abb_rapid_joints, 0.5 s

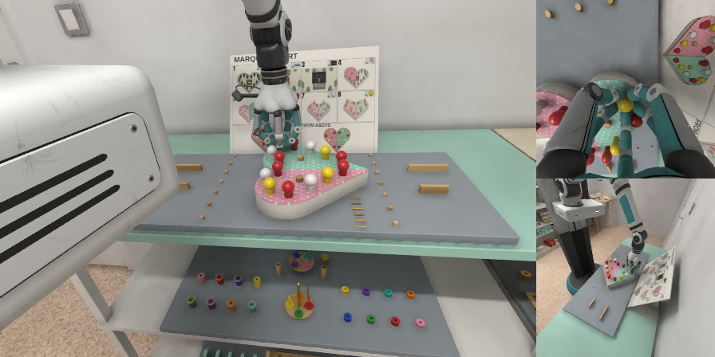R joints -6 55 87 -1 37 52, 649 63 885, 1 -1 -100, 71 -71 1, 23, tips 0 -20 145, 18 -7 145, 11 16 146, -11 15 146, -19 -5 146. Torso joints 799. Base. Camera 58 -228 1179, 75 42 -52, 45 -89 -8
MoveAbsJ [-6.2,55.2,87.4,-0.5,37.0,51.6], vmax, fine, tool0;
g_MoveTo 22.6;
Set_thumb [0.0,-20.0,145.5];
Set_index [18.4,-7.0,145.3];
Set_middle [10.9,15.6,145.9];
Set_ring [-11.0,15.4,145.8];
Set_little [-19.0,-5.4,146.2];
Set_torso [798.9];
Set_base [0.0,0.0,0.0];

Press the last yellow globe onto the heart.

MoveAbsJ [-6.2,53.1,88.3,-0.5,38.2,51.6], vmax, fine, tool0;
g_MoveTo 26.5;
Set_thumb [0.0,-21.1,146.0];
Set_index [20.1,-6.9,144.4];
Set_middle [12.7,18.0,146.0];
Set_ring [-13.3,17.8,145.9];
Set_little [-21.4,-6.0,146.4];
